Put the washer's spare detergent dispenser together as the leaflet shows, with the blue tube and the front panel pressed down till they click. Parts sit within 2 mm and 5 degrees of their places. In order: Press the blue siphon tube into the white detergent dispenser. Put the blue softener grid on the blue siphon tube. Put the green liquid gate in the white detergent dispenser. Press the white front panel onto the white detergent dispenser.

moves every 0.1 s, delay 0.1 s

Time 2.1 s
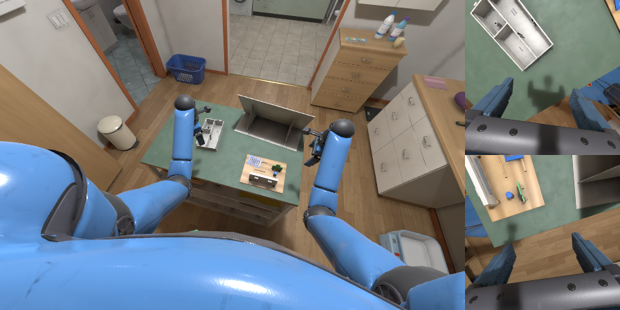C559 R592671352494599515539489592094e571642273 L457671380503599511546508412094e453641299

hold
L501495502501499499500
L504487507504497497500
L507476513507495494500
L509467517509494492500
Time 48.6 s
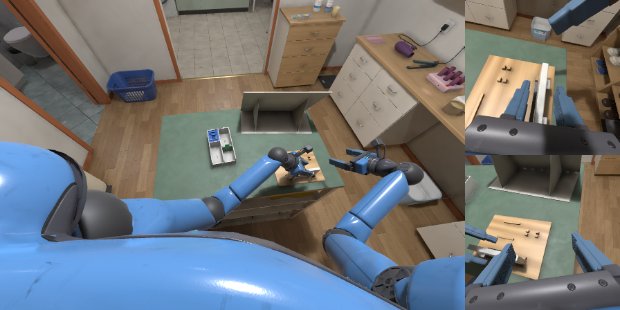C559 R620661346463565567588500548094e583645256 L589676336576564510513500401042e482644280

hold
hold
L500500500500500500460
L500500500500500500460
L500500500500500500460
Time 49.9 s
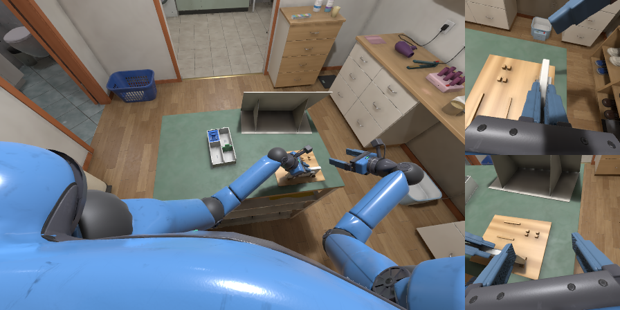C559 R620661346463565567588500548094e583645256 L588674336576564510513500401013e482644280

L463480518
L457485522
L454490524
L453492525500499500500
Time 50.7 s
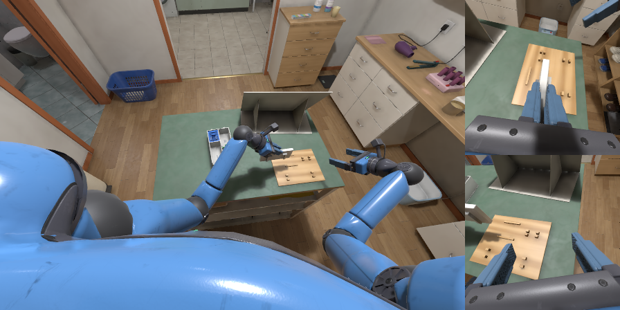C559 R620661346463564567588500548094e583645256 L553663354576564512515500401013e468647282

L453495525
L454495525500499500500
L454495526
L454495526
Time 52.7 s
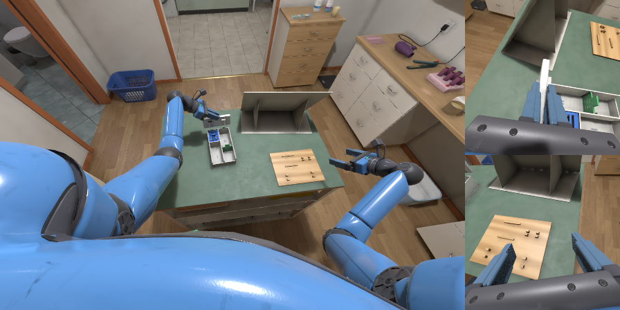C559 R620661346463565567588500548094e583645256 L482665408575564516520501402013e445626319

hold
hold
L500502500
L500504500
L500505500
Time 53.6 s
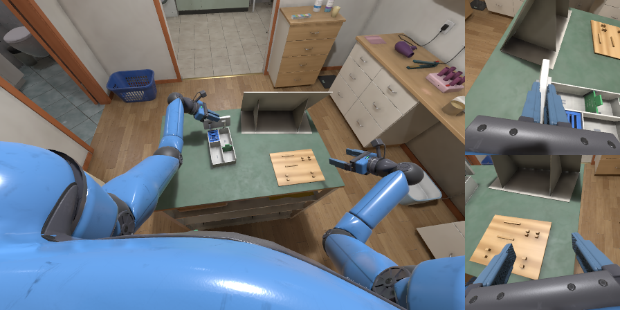C559 R620661346463565567588500548094e583645256 L482668408576563515520500402013e445626319

L500505499
L500505499
L500505500
L500505500
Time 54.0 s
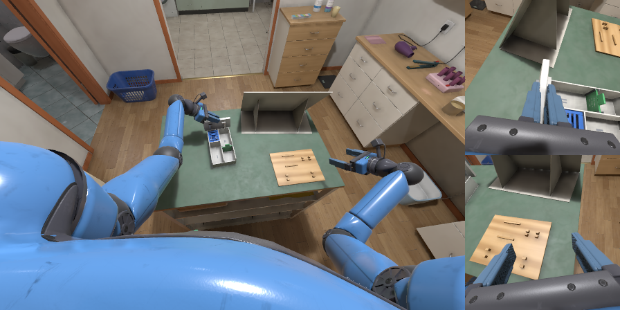C559 R620661346463565567588500548094e583645256 L482671408576563515520500402013e445626320

L500505500
L500505500
L500505500
L499505500
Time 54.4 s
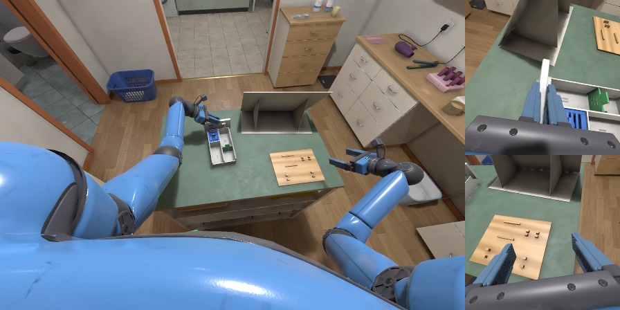C559 R620661346463565567588500548094e583645256 L482673408576563515520500402013e445625320

L499505500
L500505500
L500504500
L500505500
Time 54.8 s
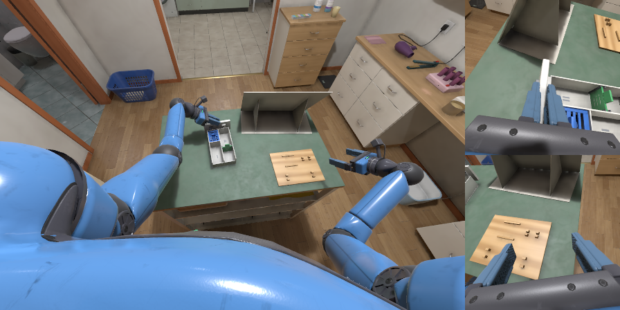C559 R620661346463565567588500548094e583645256 L482676408576563515520500402013e445625321

L500505500
L500505500
L500505499
L500505499
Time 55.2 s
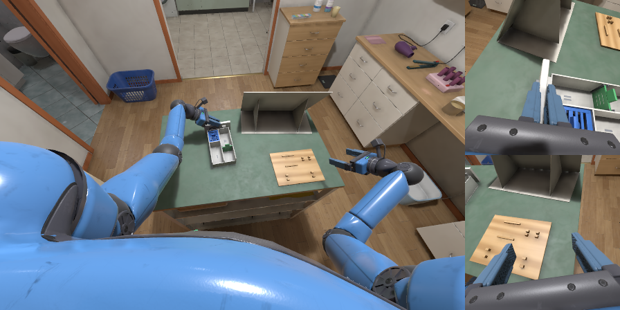C559 R620661346463565567588500548094e583645256 L482678408576563515520500402013e445624321

L500505499
L499505500
L499505500
L500507499
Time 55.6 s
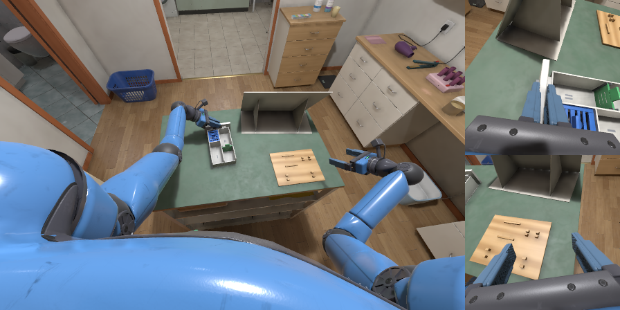C559 R620661346463564567588500548094e583645256 L482680408576563515520500402013e445623322

L500509500
L500511500
L500513499
L500515499
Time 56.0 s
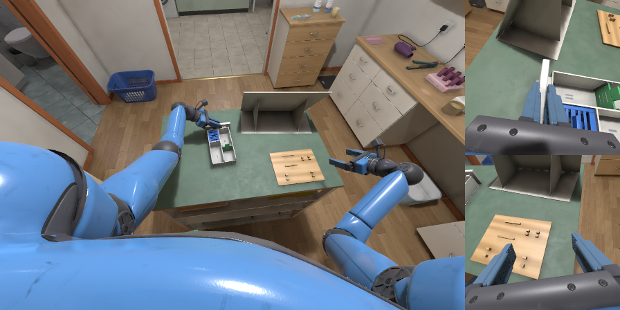C559 R620661346463564567588500548094e583646257 L482681409576563516520500402013e444622324

hold
hold
hold
L500507499
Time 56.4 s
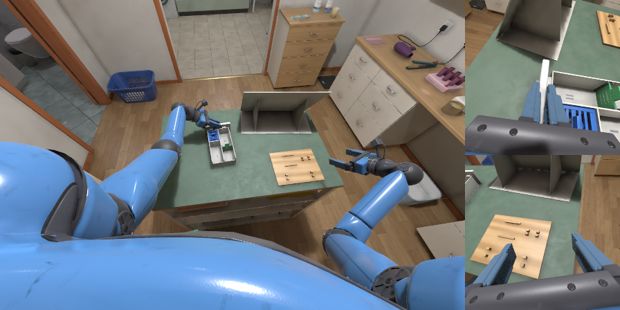C559 R619661346463564567588500548094e583646257 L482681410576563516520501402013e444621325

L500501499500500500511
L500500500
hold
hold
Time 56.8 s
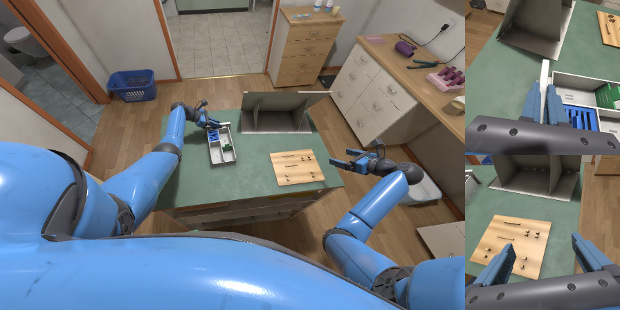C559 R620661346463565567588500548094e583645256 L482680408576563516520501402013e444623322

L501498499
L501491499
L499483498500500500540
L496474494500500500540
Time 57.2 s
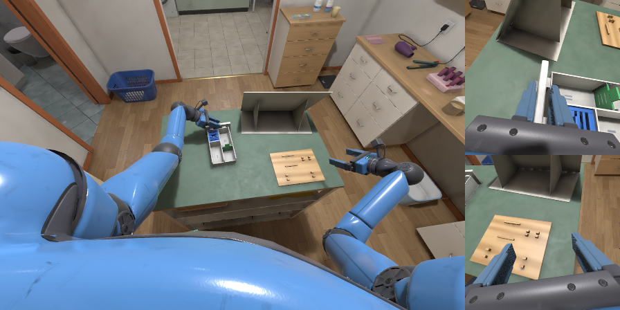C559 R620661346463565567588500548094e583645256 L482679408576562516520501402024e445624322

L492467488500500500532
L488465480
L485465474
L484469474
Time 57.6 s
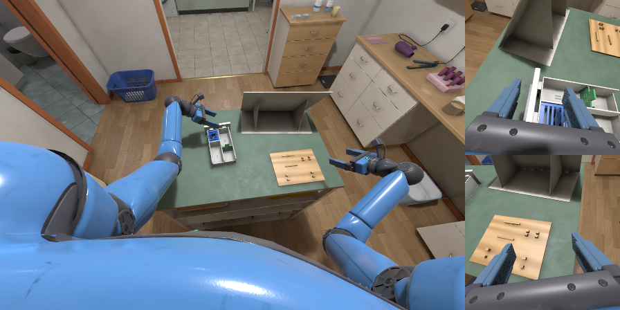C559 R620661346463565567588500548094e583645256 L479666403576563516520501402070e444631314

L486475477
L490483483
L494489489
L497494495
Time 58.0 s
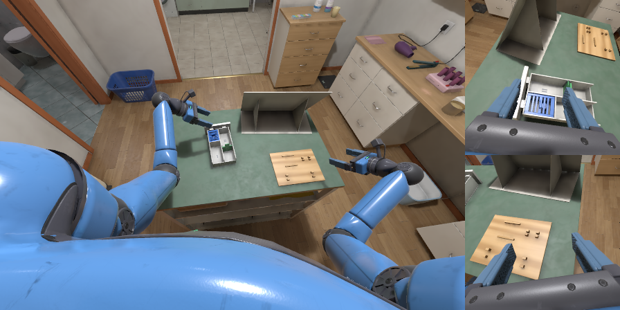C559 R620661346463564567588500548094e583645256 L473655393576563516520501402070e442636307

L498498498
hold
hold
hold
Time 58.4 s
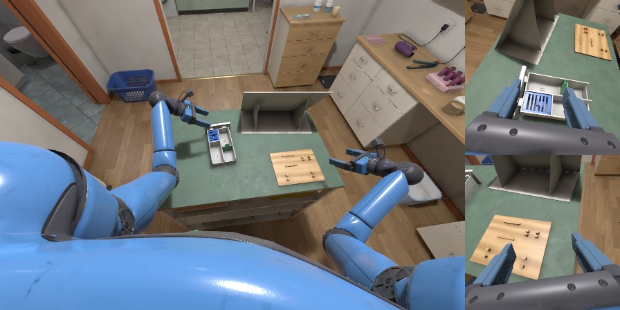C559 R620661346463565567588500548094e583645256 L472653392576563516520501402070e441636306

hold
hold
hold
hold
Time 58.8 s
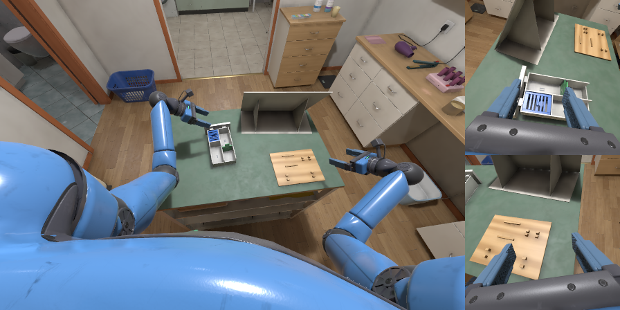C559 R620661346463565567588500548094e583645256 L472653392576563516520501402070e441636306

hold
hold
hold
hold
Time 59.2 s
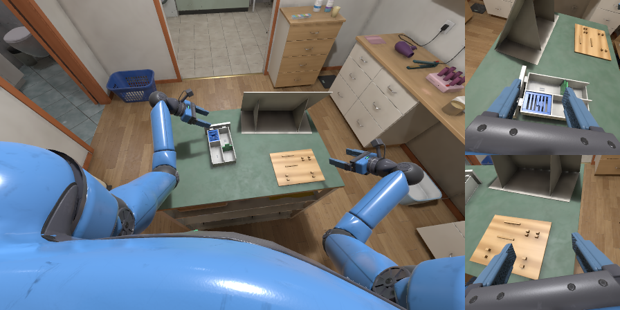C559 R620661346463565567588500548094e583645256 L472653392576563516520501402070e441636306

done
